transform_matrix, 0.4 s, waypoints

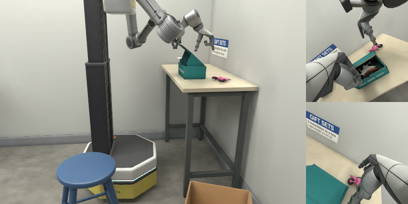R 577 1 983, -1 22 -98, 99 16 3, 73, tips 9 -10 133, 16 113 134, 7 47 80, -11 44 71. L 400 104 987, 1 0 -100, -99 -14 -1, 0, tips 17 -41 135, 19 -54 135, 7 -47 77, -11 -44 69. Base. Camera 214 -1589 1129, 2 95 -30, 100 -2 0
right matrix: -0.164 0.986 -0.008 0.577 0.963 0.162 0.217 0.001 0.215 0.028 -0.976 0.983; gripper: 0.073; thumb: 0.009 -0.010 0.133; index: 0.016 0.113 0.134; middle: 0.007 0.047 0.080; ring: -0.011 0.044 0.071
left matrix: 0.141 -0.990 0.006 0.400 -0.990 -0.141 0.000 0.104 0.001 -0.006 -1.000 0.987; gripper: 0.000; thumb: 0.017 -0.041 0.135; index: 0.019 -0.054 0.135; middle: 0.007 -0.047 0.077; ring: -0.011 -0.044 0.069
base: 0.000 0.000 0.000

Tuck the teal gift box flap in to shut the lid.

right matrix: -0.389 0.915 -0.108 0.594 0.917 0.396 0.055 0.035 0.093 -0.077 -0.993 0.972
left matrix: 0.139 -0.990 0.003 0.400 -0.990 -0.139 -0.002 0.104 0.003 -0.002 -1.000 0.986; thumb: 0.018 -0.044 0.133; index: 0.019 -0.056 0.135; middle: 0.007 -0.047 0.076; ring: -0.011 -0.043 0.068
